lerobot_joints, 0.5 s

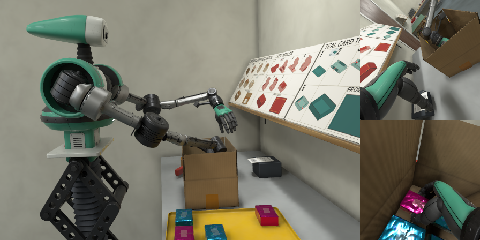R joints 58 -1 -76 39 99 -70 -55, 424 86 41, -39 -6 -92, -1 100 -7, 52, tips 15 11 125, 21 78 126, 4 78 126, -12 76 121, -28 75 109. L joints 56 38 -34 59 94 -80 -82, 593 256 231, 21 -15 -97, -12 98 -18, 96, tips 15 12 123, 21 -106 124, 4 -107 125, -13 -107 122, -28 -104 102. Torso joints 367. Base. Camera 342 -1196 503, 2 99 -14, 100 -3 -6
{"right_j1.pos": 57.7, "right_j2.pos": -0.7, "right_j3.pos": -75.9, "right_j4.pos": 39.5, "right_j5.pos": 98.9, "right_j6.pos": -69.6, "right_j7.pos": -55.1, "right_grip.pos": 54, "right_thumb_x.pos": 15.2, "right_thumb_y.pos": 10.9, "right_thumb_z.pos": 124.6, "right_index_x.pos": 20.8, "right_index_y.pos": 78.3, "right_index_z.pos": 125.9, "right_middle_x.pos": 4.2, "right_middle_y.pos": 77.8, "right_middle_z.pos": 125.6, "right_ring_x.pos": -12.1, "right_ring_y.pos": 76.1, "right_ring_z.pos": 121.3, "right_little_x.pos": -27.7, "right_little_y.pos": 74.6, "right_little_z.pos": 109.0, "left_j1.pos": 55.5, "left_j2.pos": 38.0, "left_j3.pos": -34.1, "left_j4.pos": 59.1, "left_j5.pos": 94.2, "left_j6.pos": -80.2, "left_j7.pos": -82.2, "left_grip.pos": 100, "left_thumb_x.pos": 15.0, "left_thumb_y.pos": 12.4, "left_thumb_z.pos": 122.9, "left_index_x.pos": 21.3, "left_index_y.pos": -106.3, "left_index_z.pos": 123.9, "left_middle_x.pos": 4.0, "left_middle_y.pos": -106.6, "left_middle_z.pos": 125.0, "left_ring_x.pos": -12.7, "left_ring_y.pos": -106.7, "left_ring_z.pos": 121.6, "left_little_x.pos": -28.4, "left_little_y.pos": -104.3, "left_little_z.pos": 101.7, "t1.pos": 366.6, "forward.pos": 0.0, "left.pos": 0.0, "turn_left.pos": 0.0}

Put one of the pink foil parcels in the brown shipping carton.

{"right_j1.pos": 57.6, "right_j2.pos": -1.2, "right_j3.pos": -75.9, "right_j4.pos": 38.3, "right_j5.pos": 98.9, "right_j6.pos": -69.6, "right_j7.pos": -55.7, "right_grip.pos": 58, "right_thumb_x.pos": 15.1, "right_thumb_y.pos": 9.6, "right_thumb_z.pos": 124.5, "right_index_x.pos": 20.9, "right_index_y.pos": 80.3, "right_index_z.pos": 125.7, "right_middle_x.pos": 4.1, "right_middle_y.pos": 79.8, "right_middle_z.pos": 125.4, "right_ring_x.pos": -12.1, "right_ring_y.pos": 77.1, "right_ring_z.pos": 121.3, "right_little_x.pos": -27.7, "right_little_y.pos": 76.6, "right_little_z.pos": 109.0, "left_j1.pos": 55.5, "left_j2.pos": 38.0, "left_j3.pos": -34.1, "left_j4.pos": 59.1, "left_j5.pos": 94.2, "left_j6.pos": -80.2, "left_j7.pos": -82.1, "left_grip.pos": 100, "left_thumb_x.pos": 15.1, "left_thumb_y.pos": 11.9, "left_thumb_z.pos": 122.9, "left_index_x.pos": 21.3, "left_index_y.pos": -106.2, "left_index_z.pos": 124.0, "left_middle_x.pos": 4.4, "left_middle_y.pos": -106.9, "left_middle_z.pos": 125.1, "left_ring_x.pos": -12.7, "left_ring_y.pos": -106.8, "left_ring_z.pos": 121.5, "left_little_x.pos": -28.6, "left_little_y.pos": -105.2, "left_little_z.pos": 101.6, "t1.pos": 366.6, "forward.pos": -0.1, "left.pos": 0.1, "turn_left.pos": 0.0}
